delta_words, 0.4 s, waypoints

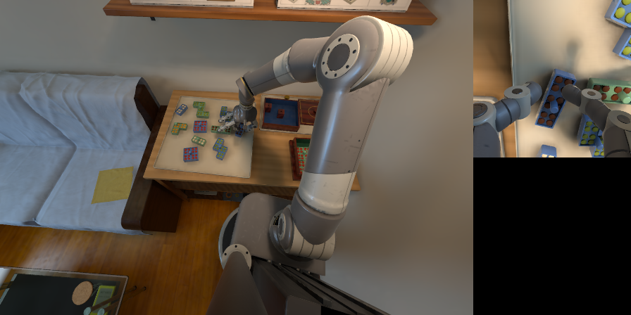R 34 694 526, -4 100 3, -100 -4 8, 24, tips 0 -25 176, 30 124 157, 0 22 178, -30 125 156. Base. Camera 788, 0 89 45, 100 0 0

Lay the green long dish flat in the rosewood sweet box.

R left 127 down 14 away 50 tipnear 1 cw 11 tipleft 1 close 1t500500500i500500500m500500500r500500500 B500500500
